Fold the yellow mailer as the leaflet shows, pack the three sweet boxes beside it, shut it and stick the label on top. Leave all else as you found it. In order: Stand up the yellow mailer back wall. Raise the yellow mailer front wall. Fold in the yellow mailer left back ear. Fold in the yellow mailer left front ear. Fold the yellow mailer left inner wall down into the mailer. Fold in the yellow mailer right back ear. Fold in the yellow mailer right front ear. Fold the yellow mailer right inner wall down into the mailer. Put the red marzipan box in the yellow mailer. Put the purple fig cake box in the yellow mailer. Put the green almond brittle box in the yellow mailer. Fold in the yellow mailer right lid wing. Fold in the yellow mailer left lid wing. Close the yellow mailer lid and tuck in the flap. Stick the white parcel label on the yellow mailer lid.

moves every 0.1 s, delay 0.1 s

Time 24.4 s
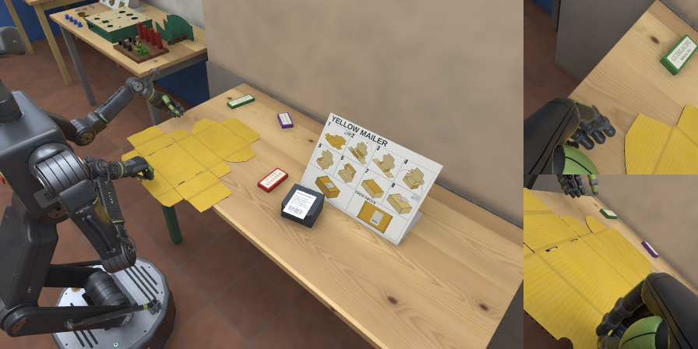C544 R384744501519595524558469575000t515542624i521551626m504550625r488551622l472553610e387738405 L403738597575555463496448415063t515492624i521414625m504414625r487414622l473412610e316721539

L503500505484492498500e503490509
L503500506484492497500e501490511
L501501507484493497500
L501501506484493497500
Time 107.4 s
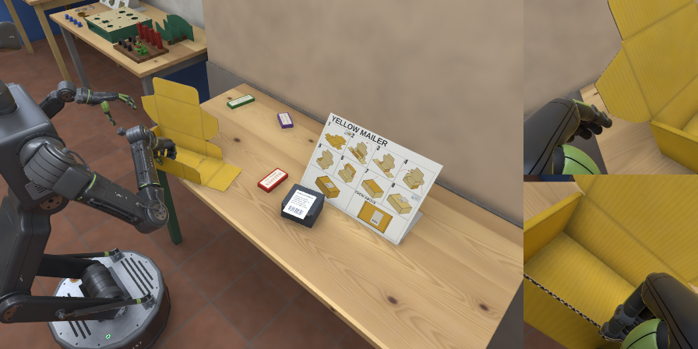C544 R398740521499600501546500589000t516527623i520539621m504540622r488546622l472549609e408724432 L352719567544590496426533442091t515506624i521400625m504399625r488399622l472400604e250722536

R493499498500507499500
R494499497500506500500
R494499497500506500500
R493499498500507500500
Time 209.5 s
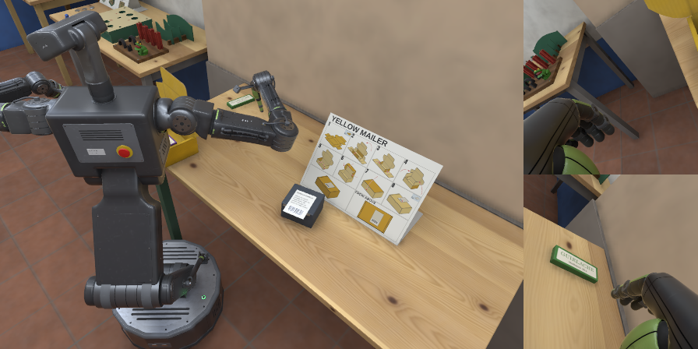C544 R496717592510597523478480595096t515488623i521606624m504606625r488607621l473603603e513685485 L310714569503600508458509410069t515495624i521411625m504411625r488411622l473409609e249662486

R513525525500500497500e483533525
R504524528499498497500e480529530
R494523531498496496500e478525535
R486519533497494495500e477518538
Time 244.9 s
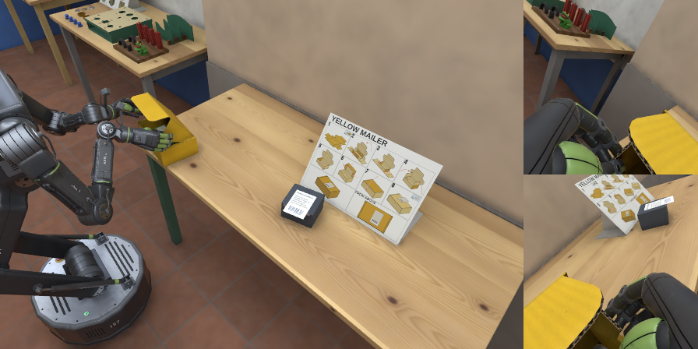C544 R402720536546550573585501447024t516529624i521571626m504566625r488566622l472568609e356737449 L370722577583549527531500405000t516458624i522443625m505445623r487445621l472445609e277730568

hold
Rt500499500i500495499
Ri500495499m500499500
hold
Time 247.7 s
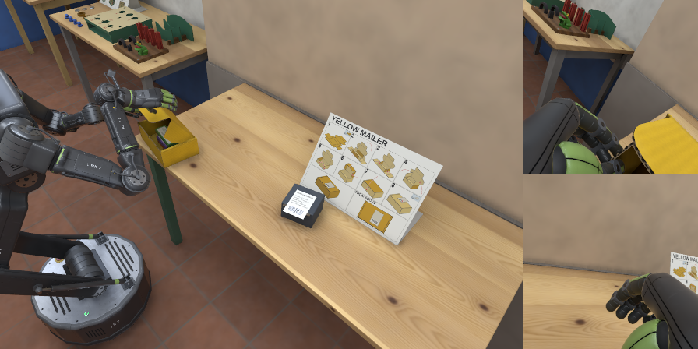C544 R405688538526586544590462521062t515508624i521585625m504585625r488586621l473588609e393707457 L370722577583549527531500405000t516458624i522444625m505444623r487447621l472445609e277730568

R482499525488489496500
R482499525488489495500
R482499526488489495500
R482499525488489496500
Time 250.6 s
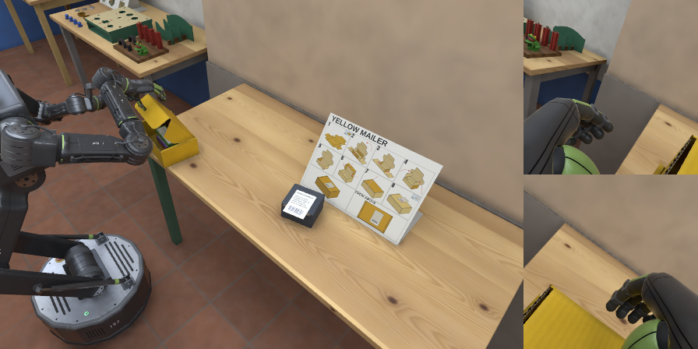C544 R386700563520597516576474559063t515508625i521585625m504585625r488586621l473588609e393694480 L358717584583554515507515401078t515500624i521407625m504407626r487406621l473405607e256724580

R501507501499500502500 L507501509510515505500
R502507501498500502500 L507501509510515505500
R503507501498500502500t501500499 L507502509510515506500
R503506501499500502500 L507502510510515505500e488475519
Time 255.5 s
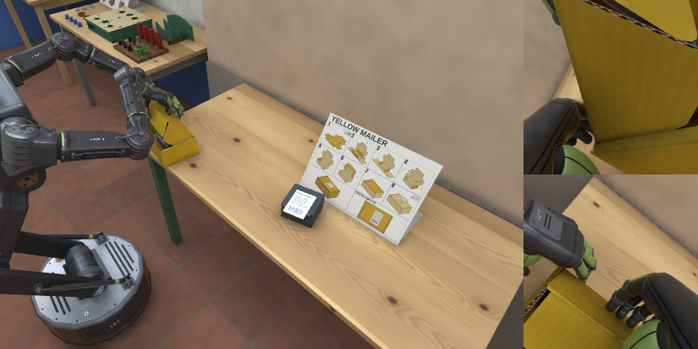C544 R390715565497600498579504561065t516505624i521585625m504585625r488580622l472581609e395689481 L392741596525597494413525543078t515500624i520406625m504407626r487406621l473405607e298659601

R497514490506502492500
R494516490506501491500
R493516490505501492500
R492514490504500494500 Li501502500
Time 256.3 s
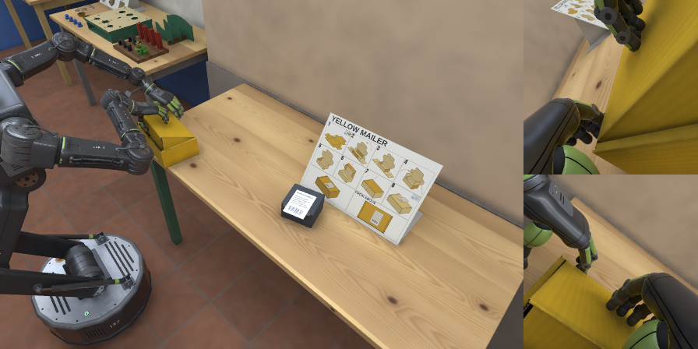C544 R385724560518598513579478557068t515504624i521587625m504589625r488583622l472581609e394699473 L392741596525597494413525543078t515500624i522407626m504407626r487406621l473405607e299659601

R496502490494500509500m500493499 Li499499500
R495502490493501509500t500509500
R493503490495501507500t500509500i499493500m499492500r500499500e501498500
R490505490497500504500t500510500i499493500m499493500
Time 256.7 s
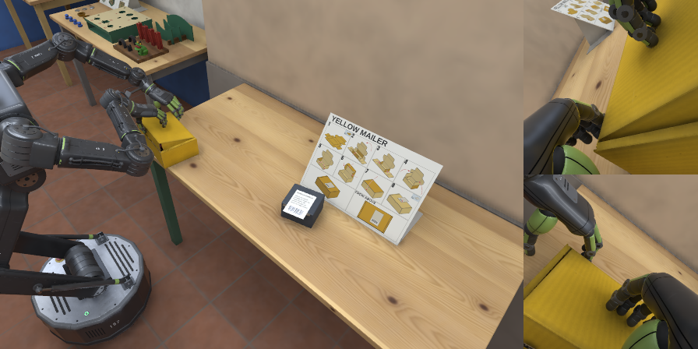C544 R383725557509599507581489558063t515509624i521585625m505588625r488582622l472581609e394699472 L392741596525597494413525543078t515500624i521407626m504407626r487406621l473405607e298660601

R488505490i500494500m500494500l500498500
R487505490t500494500i500502500m500499500r500503500l500504500
R485506488500500499500t499490500i500506500m500503500r500505500l500507500
R484508487502500498500i500507500m500505500
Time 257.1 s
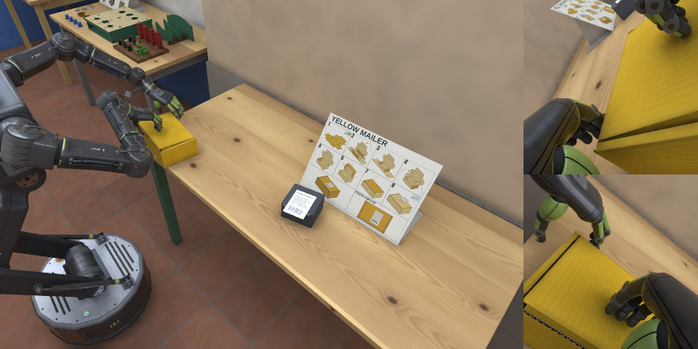C544 R378727553506600505581493558049t515517624i521581625m504582625r488581622l472581609e394700471 L392741596525597494413525543078t515500624i521407626m504407626r487406621l473405607e298660601

R488510491t500496500i500504500l500504500
R493512494500500499500i501500500m500500501l500501500
R497508497i500499500
Ri500498500m500498501
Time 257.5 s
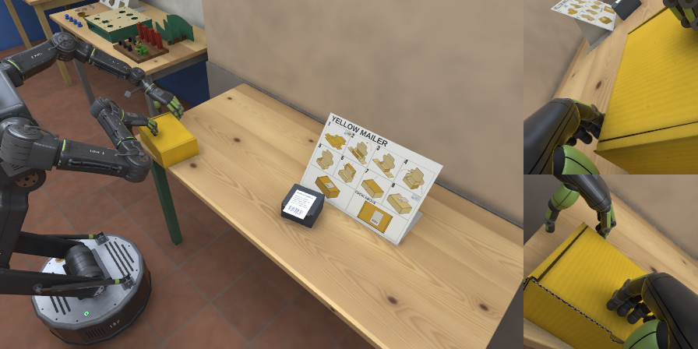C544 R374731550509599507581489558065t515508624i521587625m504588625r488586622l472588609e392703469 L392741596525597494413525543078t515500624i521407626m504407626r487406621l473405607e298659601

Rm500497501
Rm500496501
Ri500497500m500495501
Rm500495501
R499504498m500494501 L500498500
R499493498 L505487505
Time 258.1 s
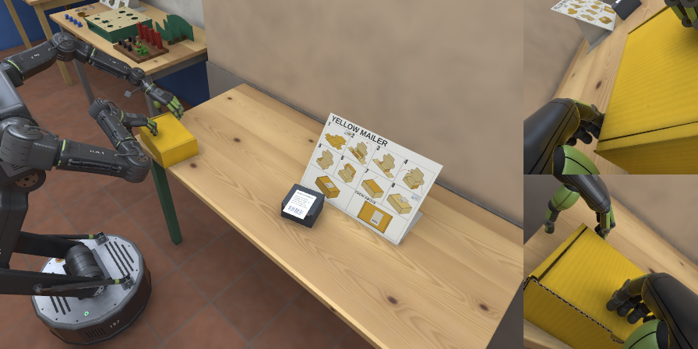C544 R374731550510599508581487558064t515508624i521586625m504588625r488586622l472588609e392704470 L392741596525597494413525543078t515500624i521407626m504407626r487406621l473405607e299660600

R499480498m501493501 L510473510
R500479499i500500501m500498500 L503464512e498483500
R499489499500500501500i500501500m500502499 L492462511e486483506
L485461511e480482508
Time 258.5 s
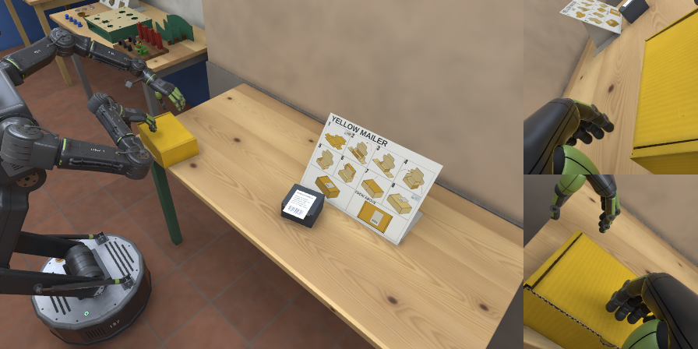C544 R374725549509599506581489558060t515508624i521585626m504582626r488586622l472588609e393702471 L394730601525597494413525543078t515500624i521407626m504407626r487406621l473405607e299655600

L485463510e481481505
Rm500501500 L490475506
L496490501
hold
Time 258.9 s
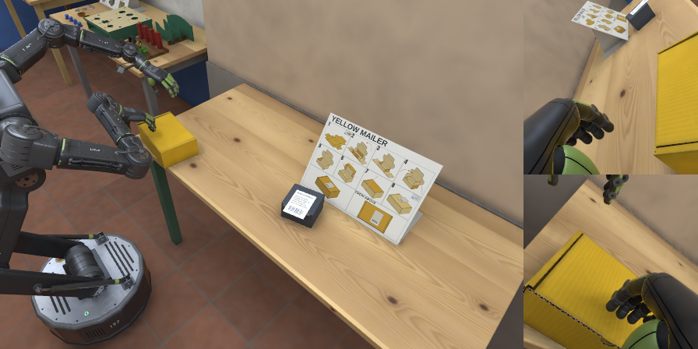C544 R373725549508599506581490558062t515508624i521585625m504585625r488586622l472588609e393701471 L389717604525597494413525543078t515500624i521407626m504407626r487406621l473405607e291647603

hold
hold
hold
hold
R499498498 L500498498
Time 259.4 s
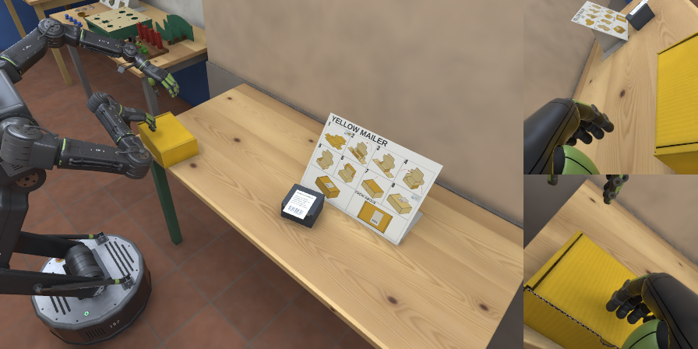C544 R374725549508599506581490558062t515508624i521585625m504585625r488586622l472588609e393701471 L389717604525597494413525543078t515500624i521407626m504407626r487406621l473405607e291647603

hold
hold
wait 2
L500499497499500499500
L503499494499500497500
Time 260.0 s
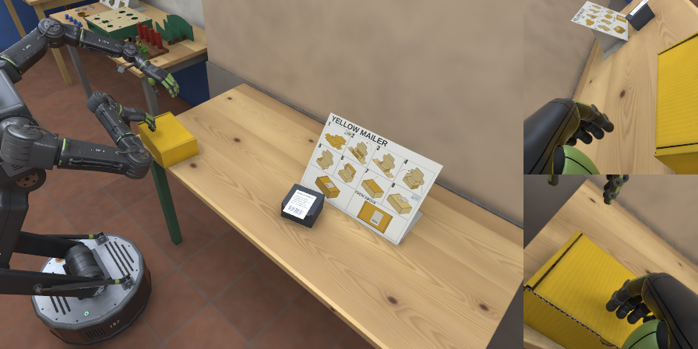C544 R373725549508599506581490558062t515508624i521585625m504585625r488586622l472588609e393701472 L389717604525597494413525543078t515500624i521407626m504407626r487406621l473405607e291647603

L506498490498500496500
L509498486497499495500
L512497482496499493500
L513496480495499491500
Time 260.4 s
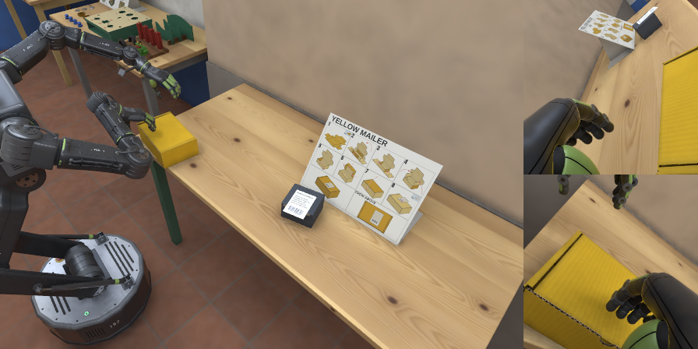C544 R373725549508599506581490558062t515508624i521585625m504585625r488586622l472588609e393701472 L394717599533594490415534541078t515500624i521407626m504407626r487406621l473405607e291650603

L514494479494497490500
L514493478493496489500
L515490478492495489500
L514488480492494489500
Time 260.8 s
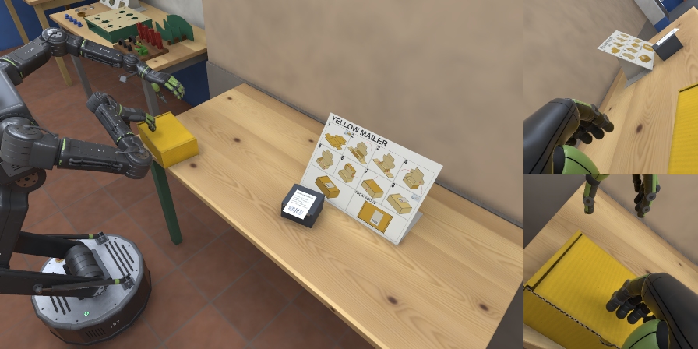C544 R373725549508599506581490558062t515508624i521585625m504585625r488586622l472588609e393701471 L400714591546587484419549533078t515500624i521407626m504407626r487406621l473405607e290656605

L513486483492492489500
L510485488492490489500
L507483492491489490500
L503483497491487492500
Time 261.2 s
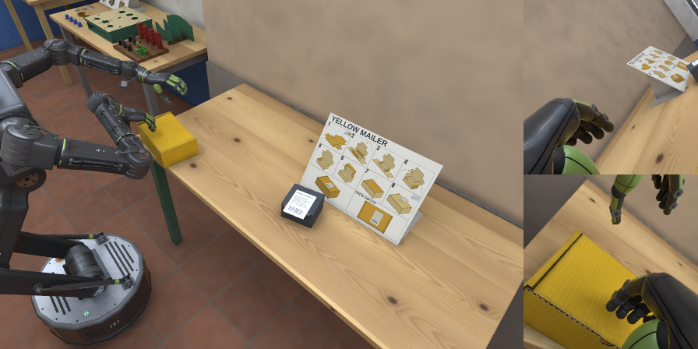C544 R373725549508599506581490558062t515508624i521585625m504585625r488586622l472588609e393701471 L406707585563575481425565513078t515500624i521407626m504407626r487406621l473405607e286670606

L499484503491486494500e489528499
L495486507492486496500e487530498
L490489512492486499500e485530497
L485491515493486501500e483529496
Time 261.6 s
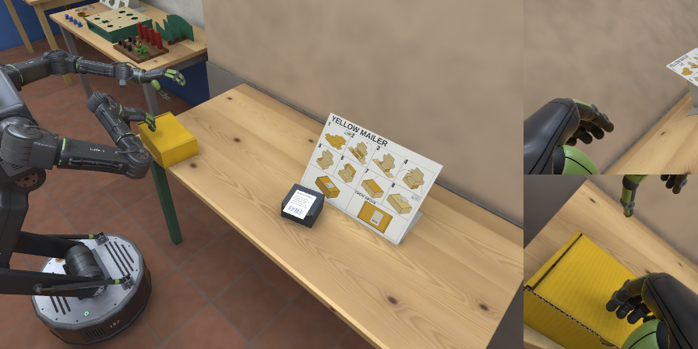C544 R373725549508599506581490558062t515508624i521585625m504585625r488586622l472588609e393701471 L405702588570570486429570491078t515500624i521407626m504407626r487406621l473405607e282679605

R500499499 L479494518494486503500e481528495
L474497519494487505500e479527494
L470500519494489507500e479525494
L466502519495491508500e477523493
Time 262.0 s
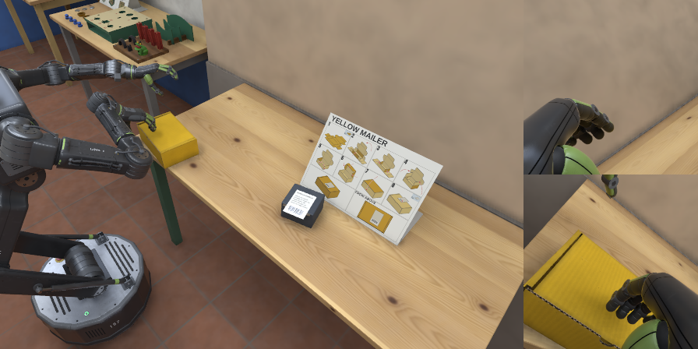C544 R373725549508599506581490558062t515508624i521585625m504585625r488586622l472588609e393701471 L395701596568573493429563470078t515500624i521407626m504407626r487406621l473405607e273691603

L462504517497493509500e476520492
L458504515498494511500e476517492
L456505512498496512500e476516492
L455506509499498512500e476514492
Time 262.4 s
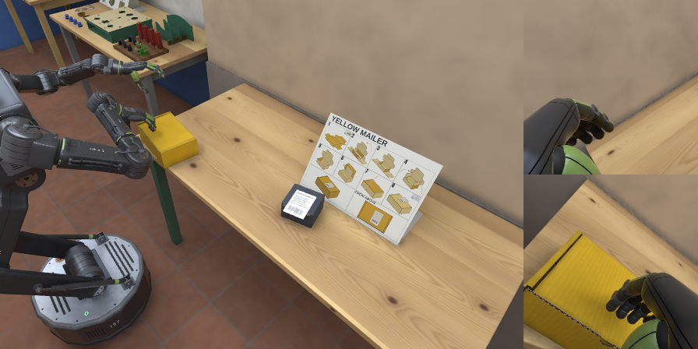C544 R373725549508599506581490558062t515508624i521585625m504585625r488586622l472588609e393701471 L377703604556582496424550459078t515500624i521407626m504407626r487406621l473405607e262700600

L454506506500500512500e476511491
L454505503501501512500e477509491
L455504501502502512500e478507492
L456504499503503512500e480506492
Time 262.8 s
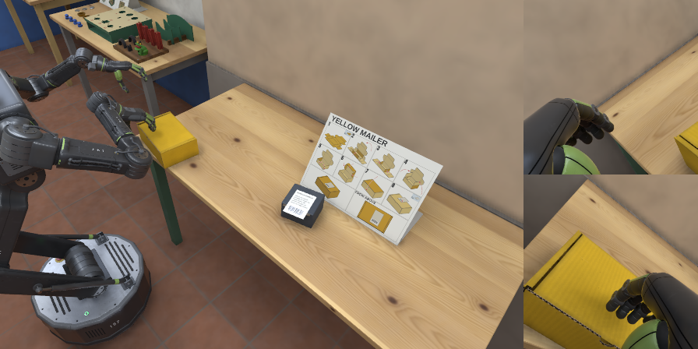C544 R373725549508599506581490558062t515508624i521585625m504585625r488586622l472588609e393701471 L356706607541591496416536459078t515500624i521407626m504407626r487406621l473405607e251706596

L457503498503504511500e481503493
L460502496503504511500e482502494
L464501495503504510500e485501494
L467501495503504509500e486501494
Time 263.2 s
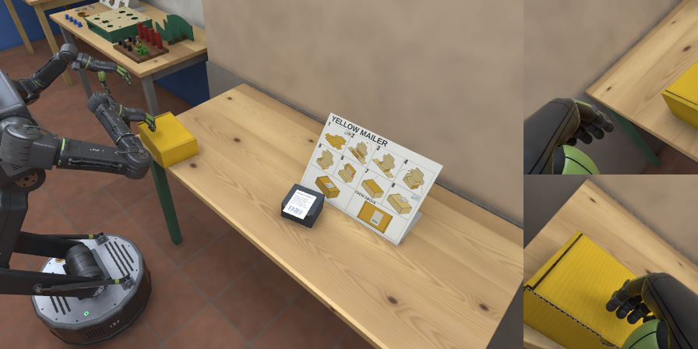C544 R373725549508599506581490558062t515508624i521585625m504585625r488586622l472588609e393701471 L335708605524597498408522467078t515500624i521407626m504407626r487406621l473405607e239708592

L471501495502504509500e488500496
L474500494502504508500e490499497
L478499495502504506500e491499497
L483500496502503505500e493499497
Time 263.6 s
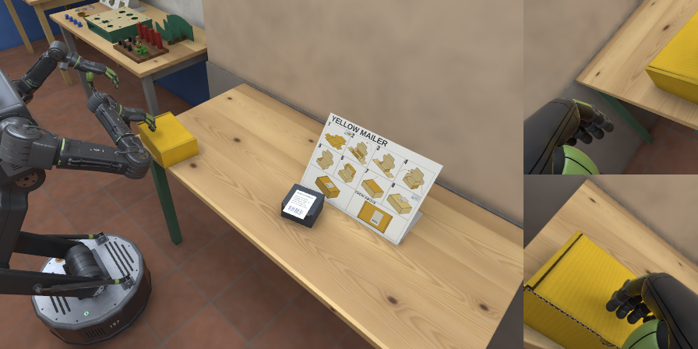C544 R373725549508599506581490558062t515508624i521585625m504585625r488586622l472588609e393701471 L324709604514599500405513473078t515500624i521407626m504407626r487406621l473405607e235708590

L487499496502502504500e495498499
L492499497501502503500e497498500
L496499498e499499500
hold
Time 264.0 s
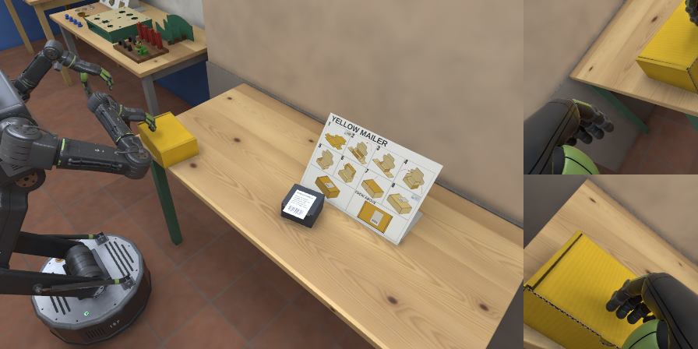C544 R373725549508599506581490558062t515508624i521585625m504585625r488586622l472588609e393701471 L319709603509600502403509476078t515500624i521407626m504407626r487406621l473405607e232708589

hold
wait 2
R512495479500496500500t500511500i500489500m500489500r500489500l500490500e513493475 L501511499t500493501i500504500m500505500r500506500l500504502
R524491459500491500500t500512500i500487500m500488500r500488500l500488500 L501521499501499500500
R530490450500489501500t500511500i500488500m500488500r500488500l500490499 L501515497t500494500m500505500r500506500
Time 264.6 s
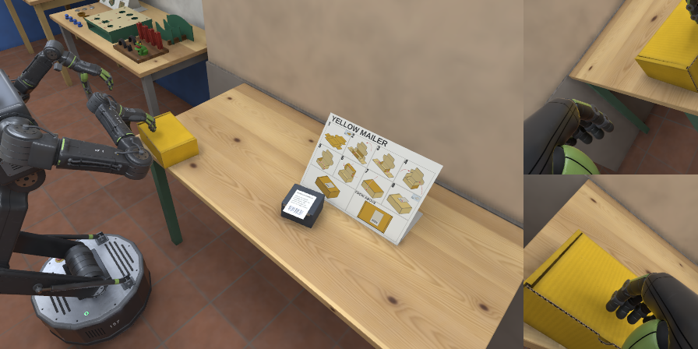C544 R377724544508599506578490562052t515513625i521580625m504580625r488580622l473582610e398699460 L319713603509600501403509476073t515497625i521409626m504409626r487409621l473407608e231710587

R529490450500489501500t500509500i500495500m500495500r500495500 Li500504500m500505500r500506500l500507501
R529490452500489500500t500503500i500496500m500495500r500495500l500495500 Lt500498500m500505500r500505500
R528490454499489500500t500503500i500497500e501472428 Lt500496500i500504500m500505500r500505500l500505500
R528490453499489501500i500498500m500499500e494465425 Lt500496500i500504500m500505500r500505500l500504500
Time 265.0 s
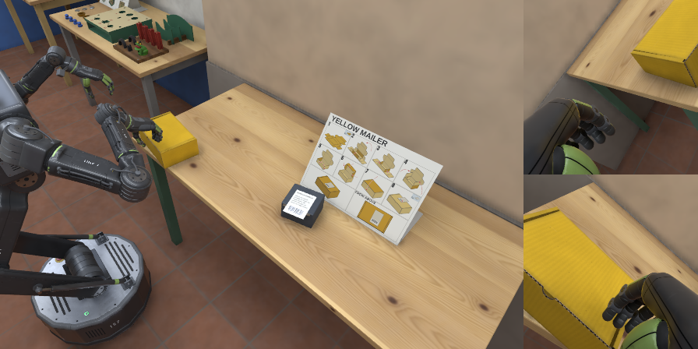C544 R388720525507599508568490572034t515523625i521571625m504571625r488572622l473575609e401693436 L319715603508600503403509476064t515493624i521413626m504415626r487415621l473414609e230711586

R528490453500490501500t500508498i500496499m500498499e485462427 Li500504500m500505500r500505500l500504500
R528490452500490501500t500504499i500498500m500499500 Lt500496500i500504500m500505500r500505500l500505500
R528490453500489501500t500508498i500496499m500497499 Lt500496500i500505500m500506500r500505500l500504500
R529490453500489501500t500497501i500502501m500500501 Lt500496500m500506500r500505500l500504500
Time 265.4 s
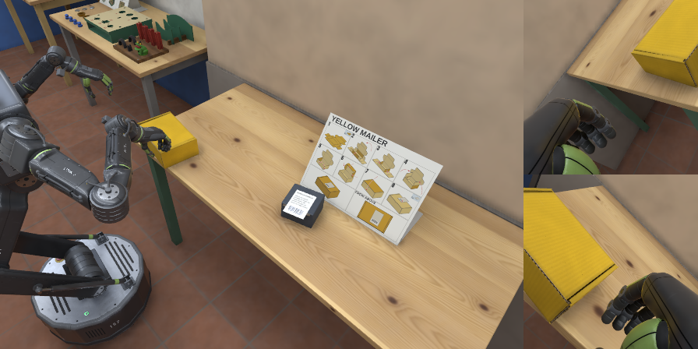C544 R401717505505600508555491583025t515528623i521567625m504568625r488570622l473571609e395677404 L319715603508600503403509476054t515489624i521418626m504421626r487421621l473419609e231710586

R527490456500491500500 Lt500496500i500505500m500506500r500505500l500505500
R516493474500495500500 Lt500496500i500505500m500506500r500505500
R505498492500498500500m500501500 Lt500496500i500506500m500506500r500505500l500504500
L500500501t500495500i500506500m500506500r500505500l500505500
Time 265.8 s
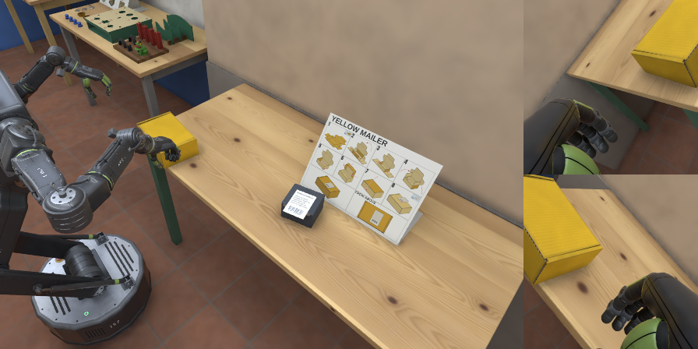C544 R411713488504600508544491589028t515525624i521569626m504568626r488570622l473571609e383663387 L319715602508600503403509476042t515484624i521423626m504428626r487427621l473425609e231711586

Lt500495500i500506500m500506500r500505500
R499499500 Lt500495500i500506500m500506500r500505500l500505500
Lt500495500i500506500m500506500r500504500l500505500
Lt500495500i500506500m500506500r500505500l500505500
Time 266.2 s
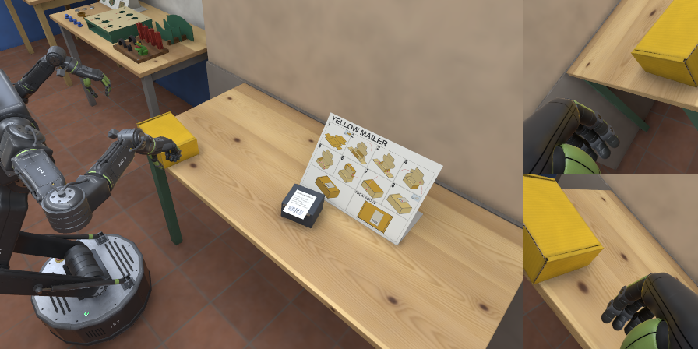C544 R412713488504600508544491589029t515525624i521569626m504569625r488570622l473571609e383663387 L319715603508600503403509476029t515478625i521431626m504436626r487433621l473430609e231711586

Lt500495500i500506500m500506500r500505500l500505500
L500500501t500495500i500507500m500506500r500505500l500505500
Lt500494500i500507500m500506500r500505500l500505500
Lt500494500i500507500m500506500r500505500l500505500
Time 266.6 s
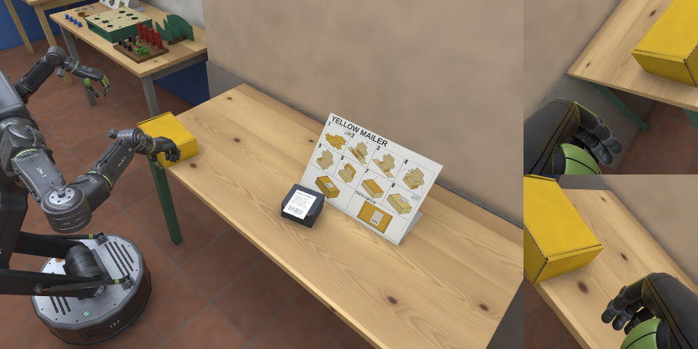C544 R411713487504600508544491589029t515525624i521569626m504569625r488570622l473571609e383663387 L319715603508600503403509476016t515472625i521438626m504443626r487439621l473437609e231711586

Lt500494500i500507500r500505500l500505500
Lt500494499i500507499m500503499r500505500l500505500 B500499500
Lt500494500i500505499r500505500l500505500 B502493498
Lt500495500l500504500 B506483494
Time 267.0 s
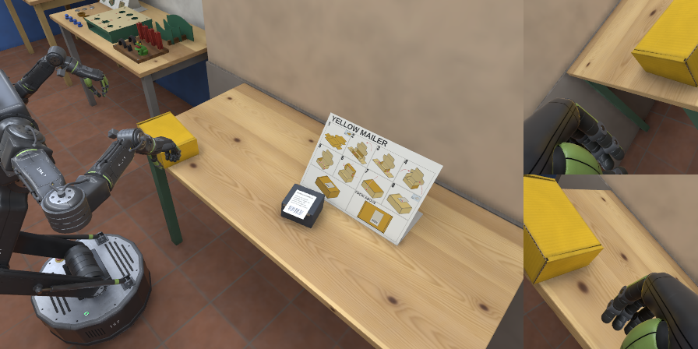C544 R411713487504600508544491589029t515525624i521569626m504569625r488570622l473571609e383663387 L319715603508600503403509476002t515465625i521447626m504449626r487445622l473443609e231711586

Lt500496500 B509472490
Lt500495500 B512463487
Lt500495498i500503499m500501499 B515454485
Lt501489496i499506498m500503499 B517447482
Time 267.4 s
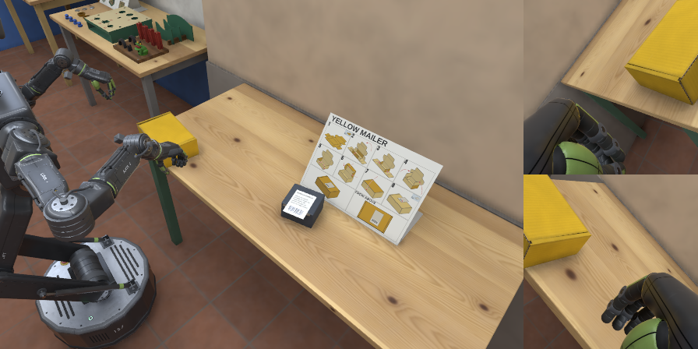C544 R421713478504600508546491588029t515525624i521569626m504569625r488570622l473571609e390662378 L332715596509600502403509478000t515461625i521449625m504450625r487449621l473447609e244711581

Lt501491496m500502499 B518442481
Lt500497499i500503499m500501500 B519441480
B519440480
B518442480
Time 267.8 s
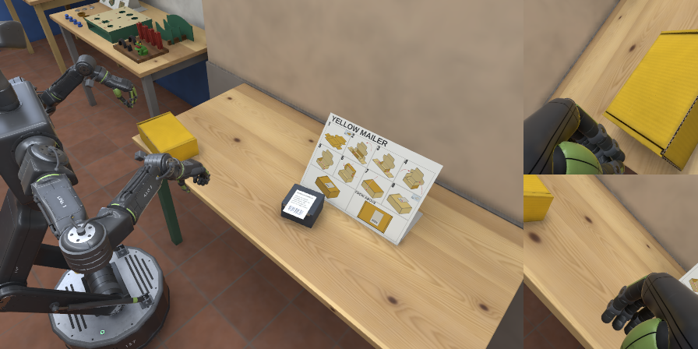C544 R445713452504600508552491585029t515525624i521569626m504569625r488570622l473571609e410663352 L364715576509600502402509485000t515459624i521449626m504451625r487449621l473447609e278711565

B517446481
B515452484
B513460487
B510469490
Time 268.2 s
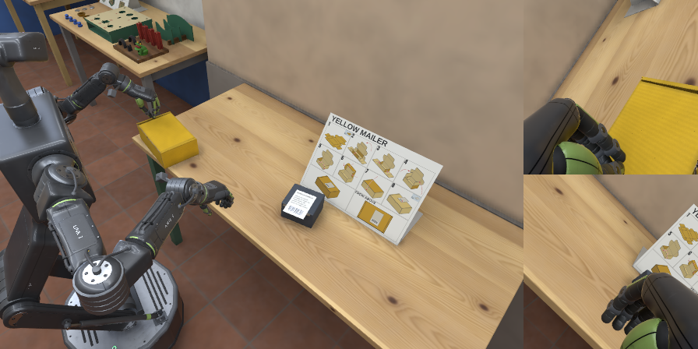C544 R462713432504600508556491582029t515525624i521569626m504569625r488570622l473571609e419663337 L387715559508600502401508490000t515459624i521449625m504451625r487449621l473447609e296711555

B506480493
B503491497
hold
hold
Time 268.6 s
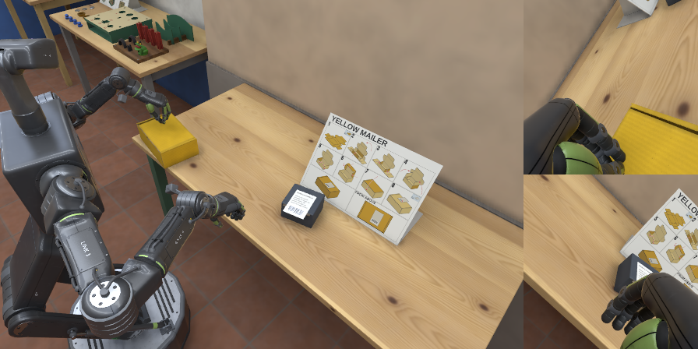C544 R469713422505600508558491581029t515525624i521569626m504569625r488570622l473571609e425663328 L397715551508600502401509492000t515459624i521449625m504451625r487449621l473447609e306711549

hold
hold
hold
hold
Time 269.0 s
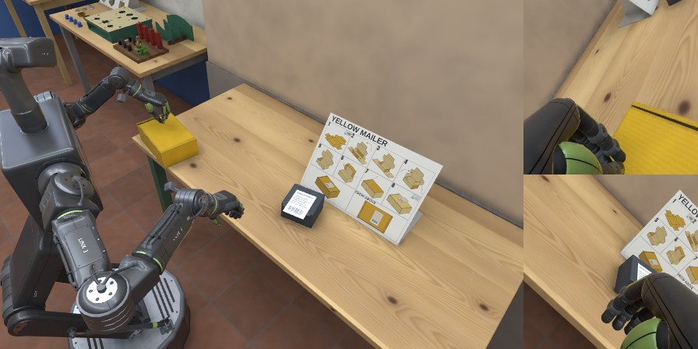C544 R468713423505600507558491581029t515525624i521569626m504569625r488570622l473571609e424663329 L396715552509600501401509492000t515459624i521449625m504451625r487449621l473447609e306711550

hold
hold
R517500504506499496500 L498499500
R535502507513498492500 L498499500499501500500
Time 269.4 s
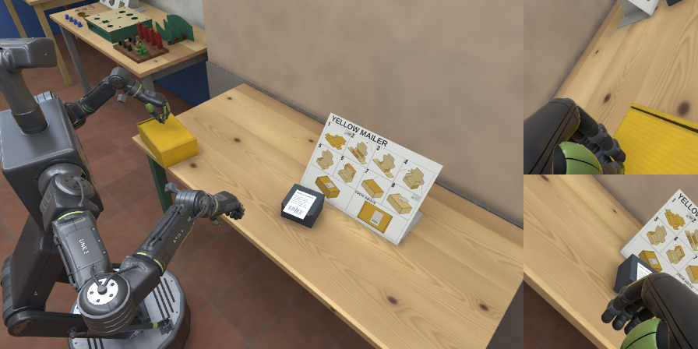C544 R469713423505600507558491581029t515525624i521569626m504569625r488570622l473571609e424663329 L396715552509600501401509492000t515459624i521449625m504451625r487449621l473447609e306711549

R541503508515497490500
R541503509515497490500 L500500500500500500500
R540502509515497491500
R539502509515497490500
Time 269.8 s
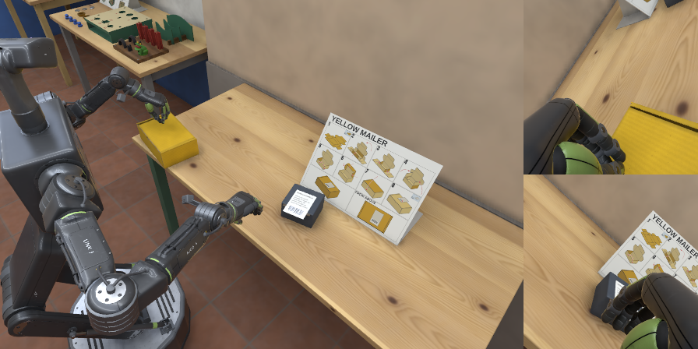C544 R485714427517595528552468579029t515525624i521569626m504569625r488569622l473571609e427666330 L396715552509600500401509492000t515459624i521449625m504451625r487449621l473447609e306711549

R536502508513497491500 L499499500
R532502507511498492500e508529512
R532501508512498491500
R536503509513498490500
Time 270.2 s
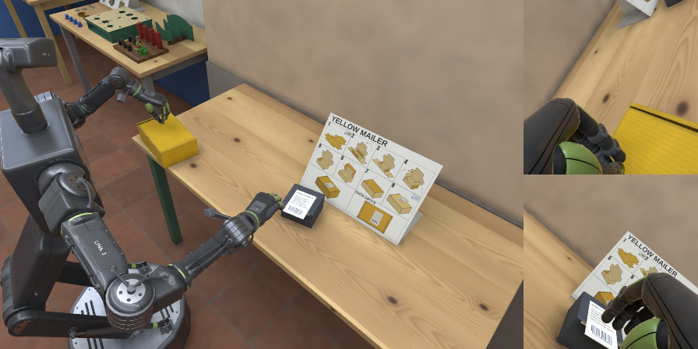C544 R504715432528583549543444571029t515525624i521569626m504569625r488569622l473571609e432681337 L396715552509600501401509492000t515459624i521449625m504451625r487449621l473447609e306710549

R534502507512498491500
R519501504508499495500
R504499501
R498498500500500499500
